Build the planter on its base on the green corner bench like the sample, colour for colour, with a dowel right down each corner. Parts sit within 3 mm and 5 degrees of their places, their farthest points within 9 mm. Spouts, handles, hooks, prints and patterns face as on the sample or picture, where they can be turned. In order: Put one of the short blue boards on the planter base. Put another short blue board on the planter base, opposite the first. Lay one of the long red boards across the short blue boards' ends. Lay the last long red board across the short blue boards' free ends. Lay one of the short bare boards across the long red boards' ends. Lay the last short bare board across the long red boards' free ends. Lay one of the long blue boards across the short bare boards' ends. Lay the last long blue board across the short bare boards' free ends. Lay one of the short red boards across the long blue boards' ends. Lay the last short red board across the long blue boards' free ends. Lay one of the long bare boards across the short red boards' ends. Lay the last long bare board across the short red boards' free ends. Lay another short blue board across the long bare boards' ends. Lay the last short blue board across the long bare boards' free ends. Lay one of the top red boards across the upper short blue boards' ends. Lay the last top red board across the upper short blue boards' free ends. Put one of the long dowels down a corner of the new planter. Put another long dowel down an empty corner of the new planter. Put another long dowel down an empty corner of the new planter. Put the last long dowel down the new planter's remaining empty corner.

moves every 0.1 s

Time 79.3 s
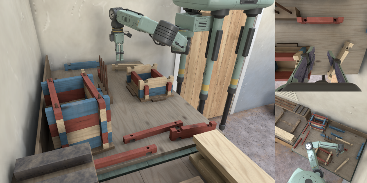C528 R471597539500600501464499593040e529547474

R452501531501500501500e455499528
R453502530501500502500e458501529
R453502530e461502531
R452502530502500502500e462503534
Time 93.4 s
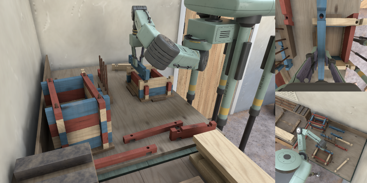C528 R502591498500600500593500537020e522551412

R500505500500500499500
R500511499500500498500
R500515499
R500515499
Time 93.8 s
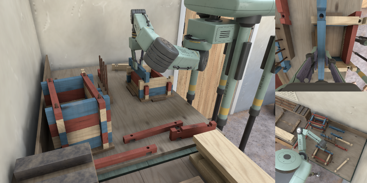C528 R502595498502600500593498537020e521554412

R500514500
R500512500
R500510500e501503498
R500507500e502501498
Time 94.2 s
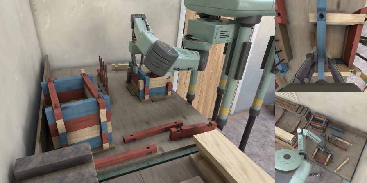C528 R502600498502600500593498537020e521556411

hold
R500501500
hold
hold
R500500500
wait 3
R500500500500500500510
hold
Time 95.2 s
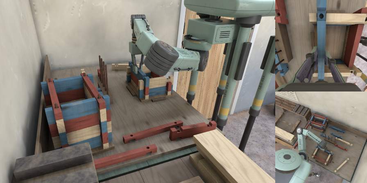C528 R502601498501600501593498537020e522556411

hold
hold
R500496500500500500508
R500485500
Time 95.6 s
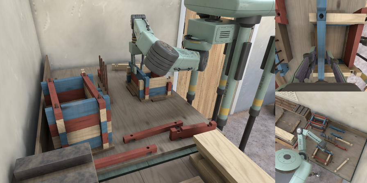C528 R502601498502600501593498537031e522556411

R498470500
R494457498
R486450495e502478508
R473454490500499500500
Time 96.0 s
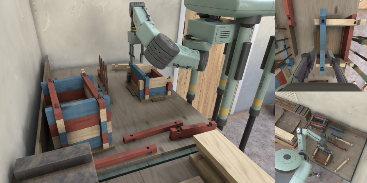C528 R499584497501600501593499537038e522549413

R461461486
R452473483e496490508
R446484481e500484508
R443494479499499501500e498488508
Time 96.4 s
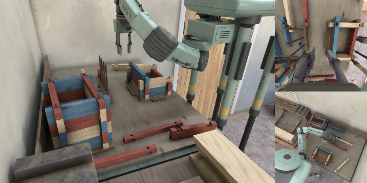C528 R481572491502600501593498537038e521544417

R443500479e490499509
R443505479e484505511
R442508479e482507512
R443509479499499501500e481507514
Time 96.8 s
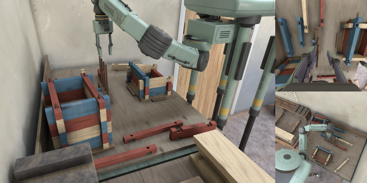C528 R458573482502600501592498538038e515545421

R443509479e479507517
R443510480e479507519
R443512480e478507522
R444516480499499502500e478508524
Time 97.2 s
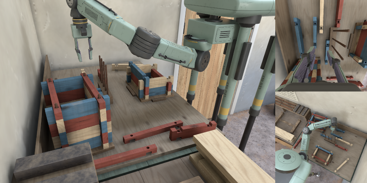C528 R435576474502600501592498539038e506548429

R447521480e478510525
R449528481e479514525
R453535483e479518525
R461543486e482521520
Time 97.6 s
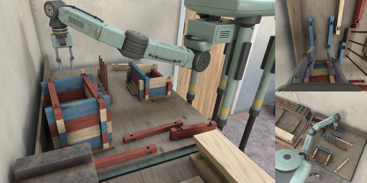C528 R415587466502600501592498539038e496553440

R469548489499499502500e486523513
R478550492e491525504
R487545495e495521498
R494535497
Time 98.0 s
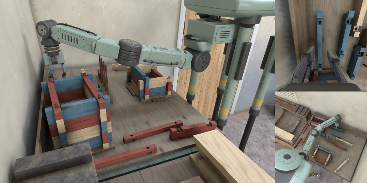C528 R406606463501600500592499540038e492562444

R498522499
R499512499
hold
hold
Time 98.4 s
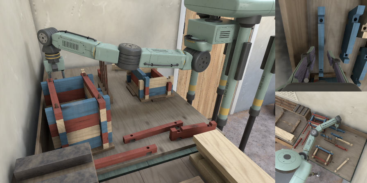C528 R405612462500600500592500540038e492565442

hold
R500507500
R500515499
R500521499
R500521500
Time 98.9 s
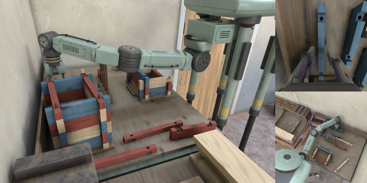C528 R405617462500600500592500540038e492568441

R500517501
R500511500500500500472
R500505500
R500503500
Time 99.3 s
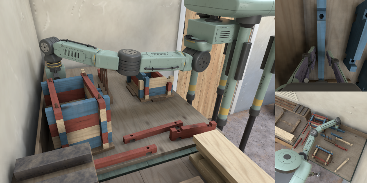C528 R405622462500600500592500540031e492571440

hold
hold
hold
R502490501
